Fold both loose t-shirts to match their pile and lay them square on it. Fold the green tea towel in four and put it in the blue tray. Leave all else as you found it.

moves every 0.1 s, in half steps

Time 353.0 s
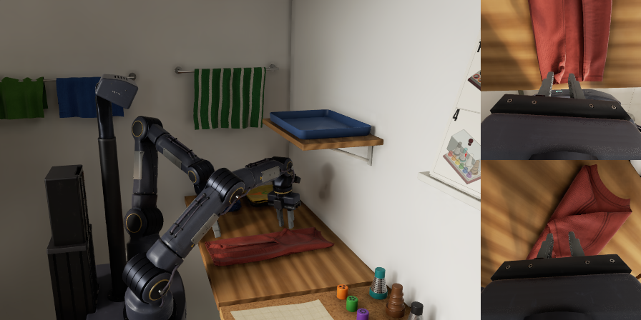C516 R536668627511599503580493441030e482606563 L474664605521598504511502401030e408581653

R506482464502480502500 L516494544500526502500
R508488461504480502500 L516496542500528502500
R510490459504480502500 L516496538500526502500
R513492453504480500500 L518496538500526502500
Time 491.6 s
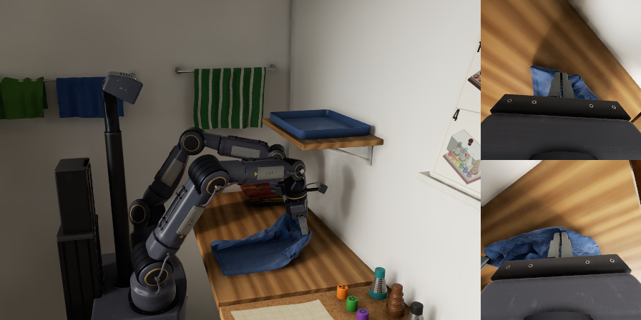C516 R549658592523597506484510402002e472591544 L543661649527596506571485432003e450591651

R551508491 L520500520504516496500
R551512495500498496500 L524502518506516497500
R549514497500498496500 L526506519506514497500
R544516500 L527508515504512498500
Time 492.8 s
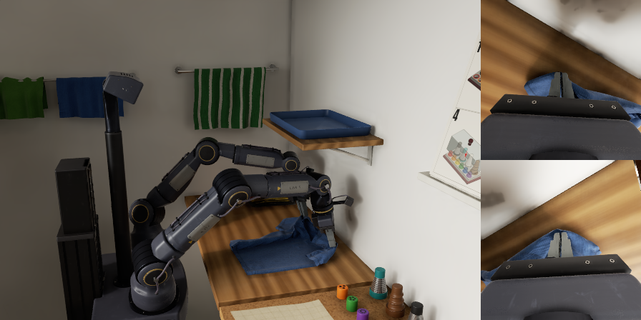C516 R571670592527596506485511402002e487603551 L557669656527596506556490418003e463602654

hold
hold
R496496500
R494490499500498500500 L496492502
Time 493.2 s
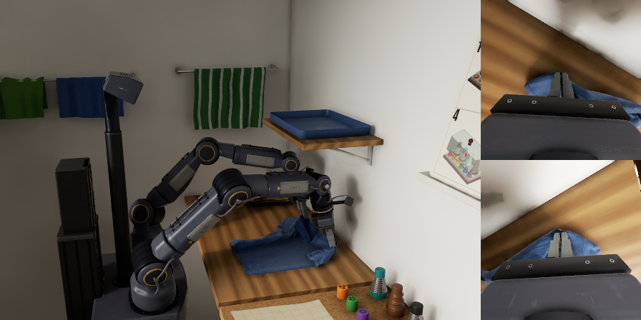C516 R571669592527596506485511402002e487603551 L557669656527596506556490418003e463602654

R492482499498496498500 L492484499502504498500
R490474499498496498500 L488474499502506498500
R488466499498496498500 L486466499502506498500
R488462497498494496500 L486464499502506498500
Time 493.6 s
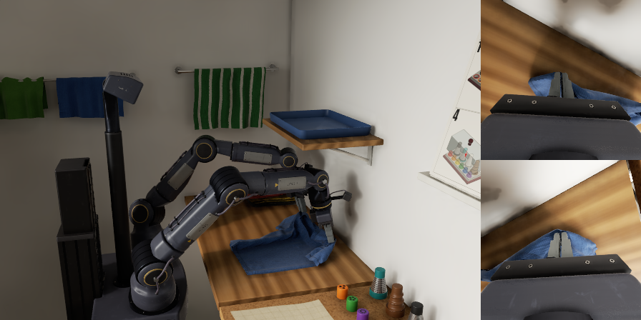C516 R570664592528596506488510401002e485600550 L555665656528596506553490416003e460599654

R488466497498494496500 L488466499502506496500
R488472499500496498500 L490470499
R492480499500496498500 L492478499502504498500
R496488500
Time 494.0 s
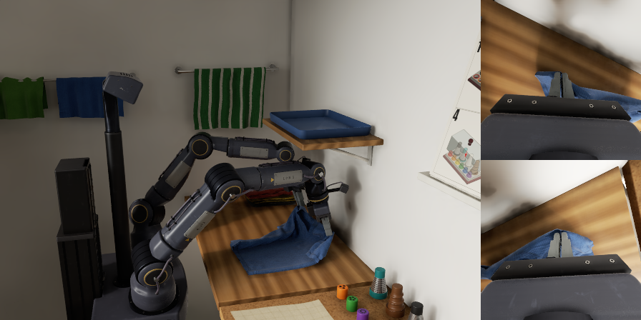C516 R568659592530595507492510401002e482598549 L553659656530595507550490414003e457596654

L496496502
hold
hold
L498500500
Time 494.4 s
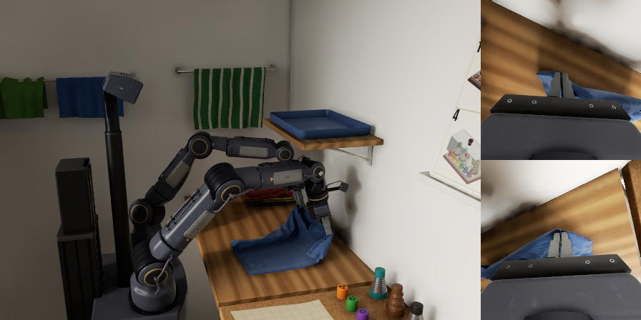C516 R568658592530595507492510401002e482598549 L553658656530595507550491414003e457596654

B494500500
B483501500
B469501500
R492494499 B457502500
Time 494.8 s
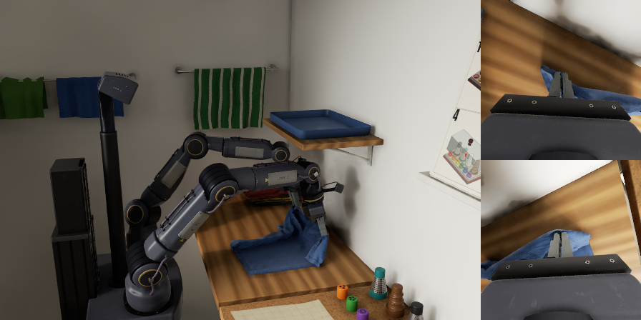C516 R564659591530595507492510401002e475598547 L549659655530595507550491414003e450596653

B449502500
B442502500
B438502500
B438502499
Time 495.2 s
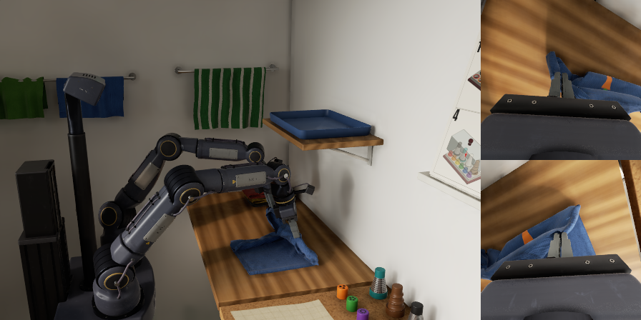C516 R537658586530595507492510401002e451597543 L522658650530595507550491414003e426596648

B439502499
B443502500
B451502500
B462502500
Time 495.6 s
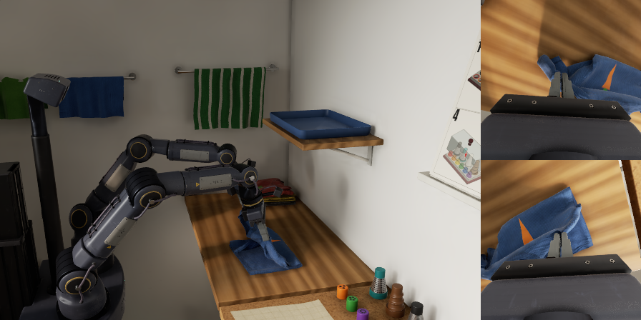C516 R512658581530595507492510401002e427598538 L498658645531595507549490414003e402596644

B473501500
B486501500
hold
hold
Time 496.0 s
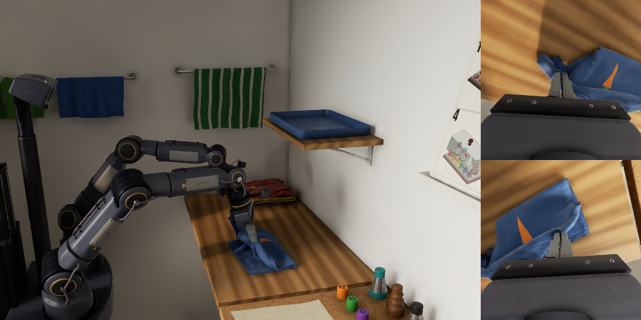C516 R505658579530595507492510401002e420598537 L491658644530595507549490414003e395596642

hold
hold
hold
hold
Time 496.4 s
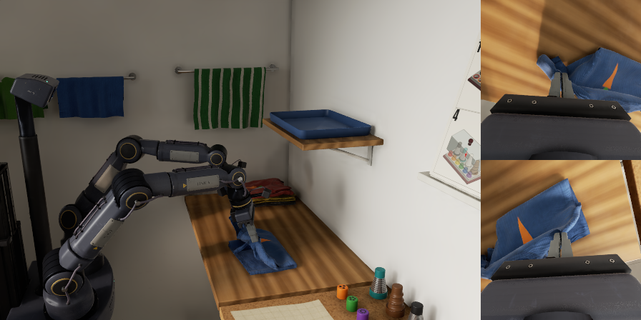C516 R506658580530595507492510401002e420598537 L491658644530595507549491414003e395596642

hold
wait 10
R490480503498498502500 L490480503500504502500
R479460506497494506500 L479460506499506506500
R465440509495490512500 L465440509501508510500
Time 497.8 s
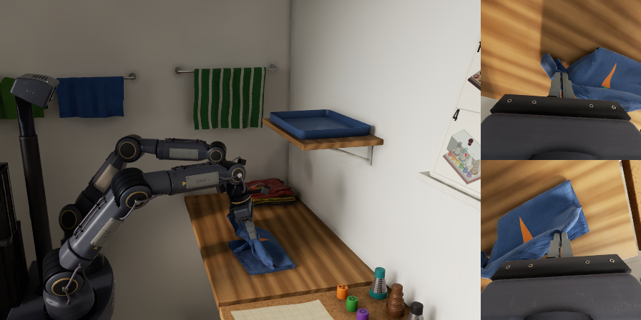C516 R504654580528596507494509401002e419597537 L489654644528596506548491413003e394595643

R455434508492488515500 L455432508501512512500
R443434506492486515500 L443434504501514514500
R436444502492486517500 L436442500500514516500
R428456497494488518500 L426456495500512516500
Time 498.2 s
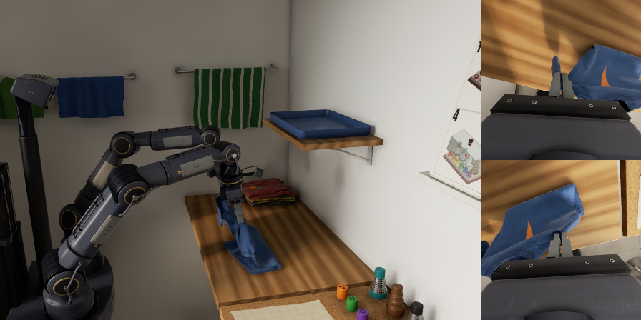C516 R494642581518598504502504400002e416595539 L480642645521598504541495409003e389592645

R420470492494490518500 L420470492498510516500
R409476487494490516500 L409476489496510518500
R403480484496492516500 L403480486496510518500
R405484485496492518500 L405486485498508518500
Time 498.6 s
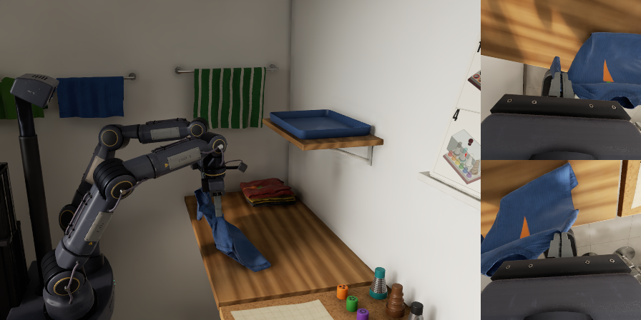C516 R474635579504600501510500400002e408589534 L460635643508600501534498406003e377585648

R411492485496492520500 L411492485498508518500
R423500486496492522500 L423500486496508522500
R431506489495492526500 L431506489494508523500
R437516490495494528500 L437514490493508525500
